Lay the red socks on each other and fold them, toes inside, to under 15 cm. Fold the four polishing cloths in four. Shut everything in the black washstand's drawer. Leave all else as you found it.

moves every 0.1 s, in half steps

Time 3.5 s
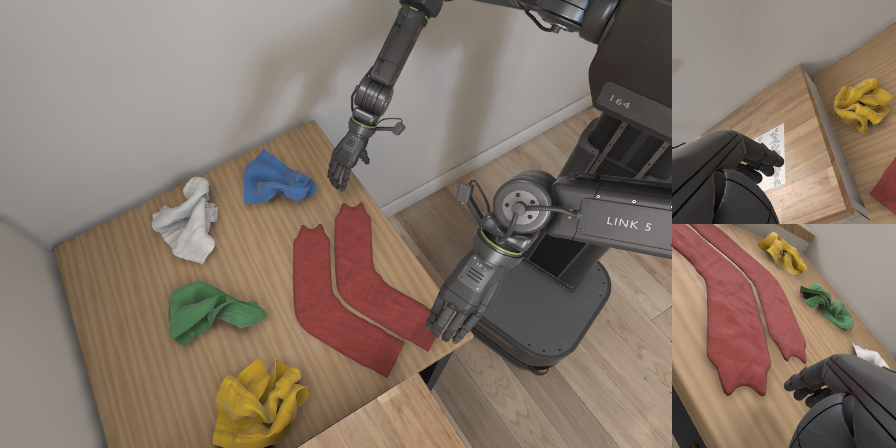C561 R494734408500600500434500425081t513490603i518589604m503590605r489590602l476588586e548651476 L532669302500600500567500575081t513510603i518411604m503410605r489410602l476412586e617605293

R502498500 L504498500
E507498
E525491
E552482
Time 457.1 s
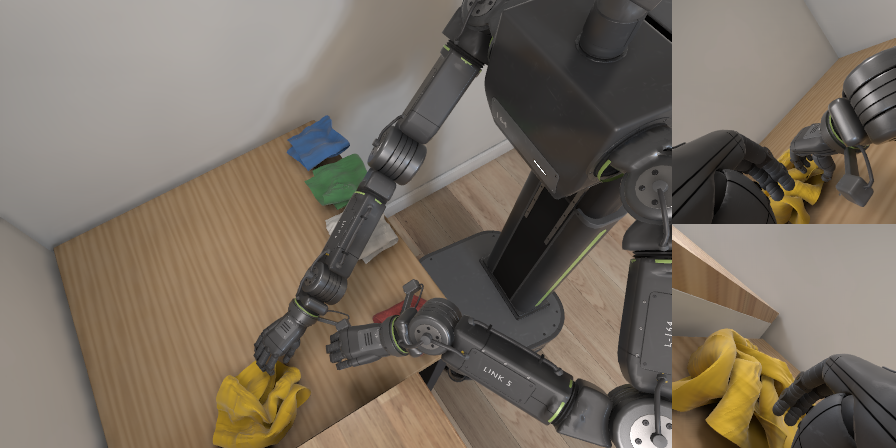C561 R452741297471589463433454442028t513519604i518559605m503560605r490560602l476562591e518689387 L490712298474596505596525512030t513482604i518439605m504440605r490439603l477437592e589672260

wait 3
R502498505
R501498507
hold
hold
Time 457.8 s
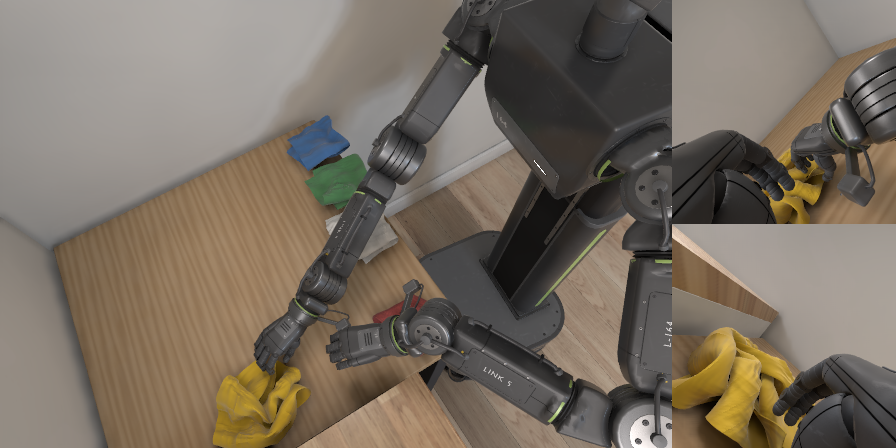C561 R452741297471589464433454442028t513519604i518559605m503560605r490560602l476562591e517690388 L490712298474596505596525512030t513482604i518439605m504440605r490439603l477437592e589672260

hold
hold
R503496503
Re489502506 L501496503e496502498
Re484514513 Le497508497
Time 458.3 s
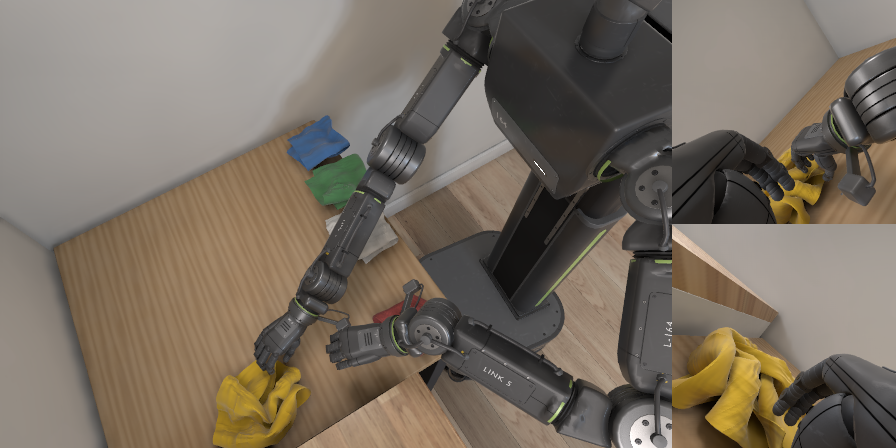C561 R452741297471589464433454442028t513519604i518559605m503560605r490560602l476562591e517690388 L490712298474596505596525512030t513482604i518439605m504440605r490439603l477437592e589672260

R500496504e482526518 Le496514494
R501496503e483538521 Le496522494
Re481542520 Le494526493
R503496503500498500500e481544520 Le494528493
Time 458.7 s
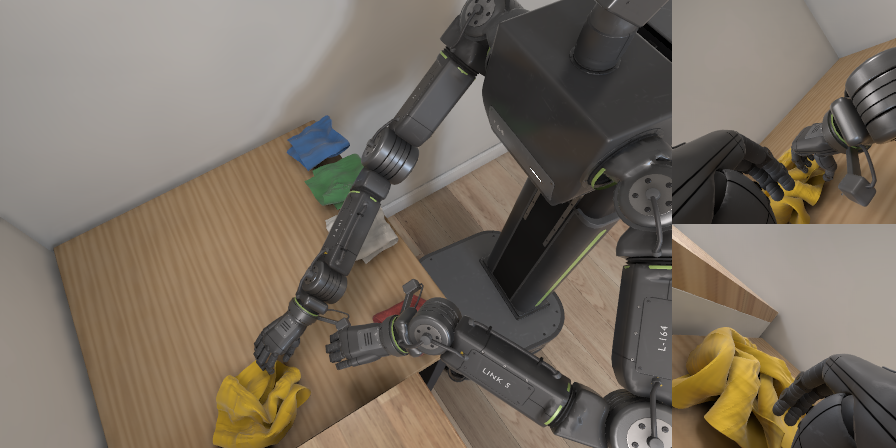C561 R452741297471589464433454442028t513519604i518559605m503560605r490560602l476562591e514695392 L490712298474596505596526512030t513482604i518439605m504440605r490439603l477437592e589675259

Re482542518 Le494528493
R503498503e484538513 L501498503e494528493
Re488532508 L501500503e493524495
R502500501e491524505 L501500503e495518496
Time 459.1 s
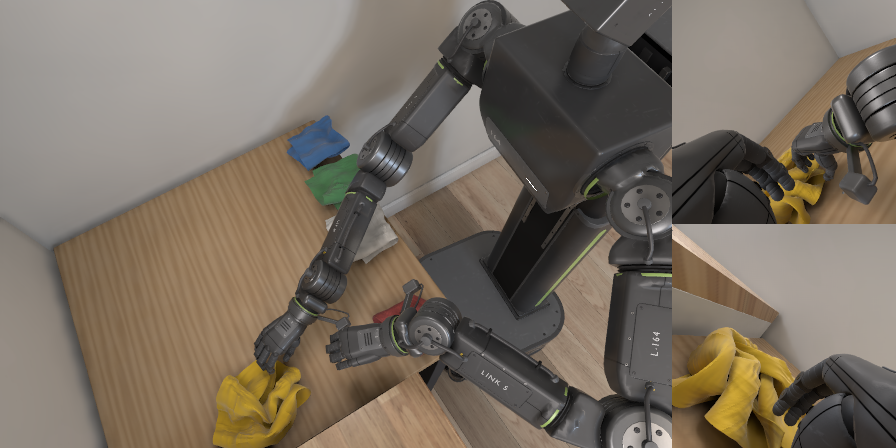C561 R452741297472589464433454441028t513519604i518559605m503560605r490560602l476562591e512702395 L490712298474596505596525512030t513482604i518439605m504440605r490439603l477437592e588680258

R501500503500500500500
hold
hold
hold
R498494499507502494500
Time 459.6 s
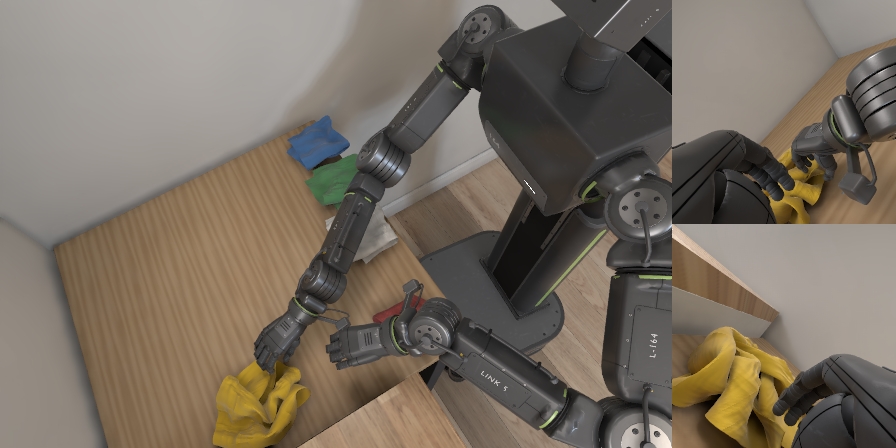C561 R452741297472589464433455441028t513519604i518559605m503560605r490560602l476562591e511704395 L490712298474596505596525512030t513482604i518439605m504440605r490439603l477437592e588681258

R493492497515502491500e477458477
R489490495521504487500e468438467
R486494497523504486500l500499500e470432462
R489498500521504487500e479442461
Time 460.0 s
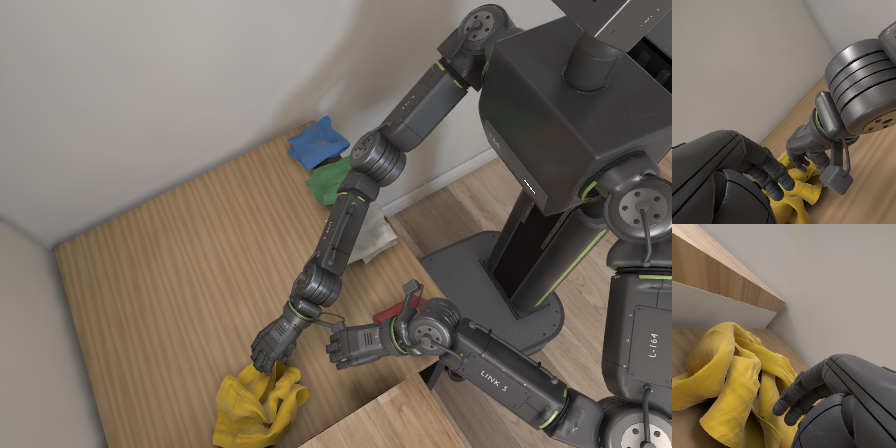C561 R451741296477593472430464438028t513519604i518559605m503560605r490560602l476562591e507697392 L490712298474596505596525512030t513482604i518439605m504440605r490439603l477437592e588681258

R493504501517502490500t500501500r500499500e493456465
R497510501515502491500m500499500
R499514502514502493500i500499500m500499500
R500516500512500492500e510472461
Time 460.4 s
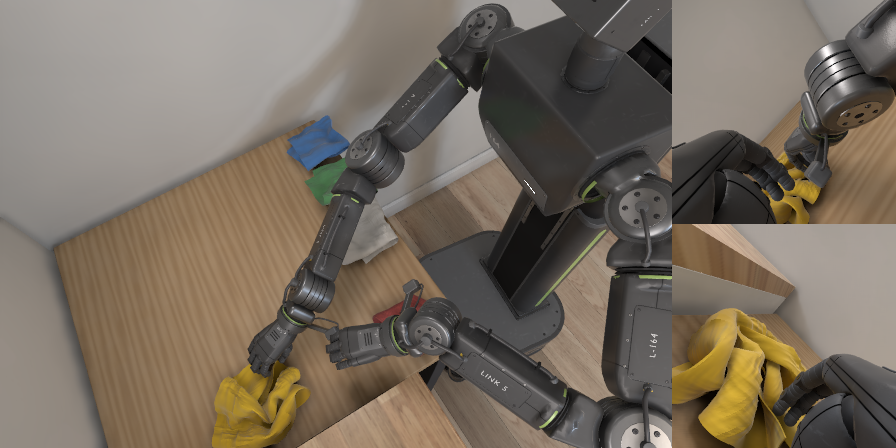C561 R450742296481596481427474437027t513520604i518559605m503559605r490559602l476561592e507691386 L490712298474596505596525512030t513482604i518439605m504440605r490439603l477437592e588681258

R499514502511500494500e511472463
R499508502
hold
hold
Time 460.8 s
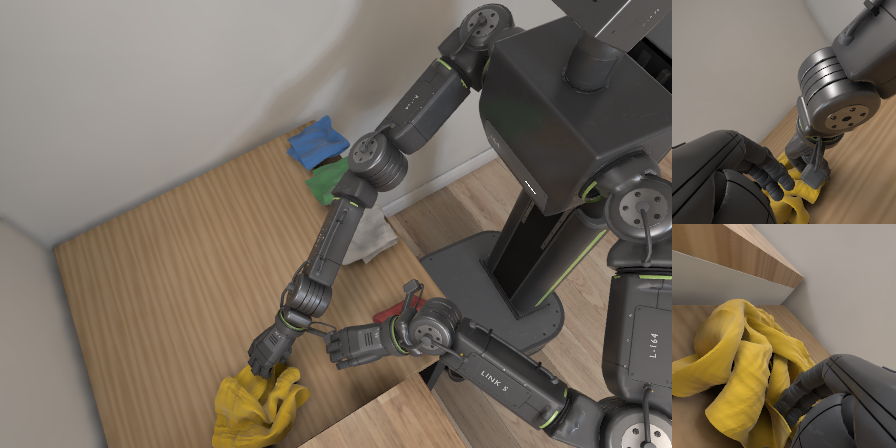C561 R450744296484598486427479435026t513520604i518558605m503559605r490559602l476561592e508687382 L490712298474596505596526512030t513482604i518439605m504440605r490439603l477437592e588681258

hold
hold
R503502503503500497500r500498500l500498500
R503500503505500493500
